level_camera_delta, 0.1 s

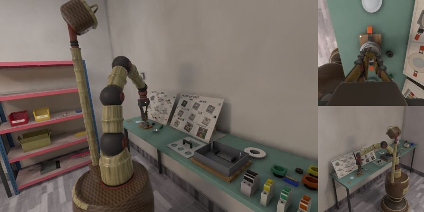R -152 409 1282, -1 100 0, 81 1 59, 13. Base. Camera 484, -2 23 97, 100 7 0

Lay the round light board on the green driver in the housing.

R501500500501500499496 B500500500
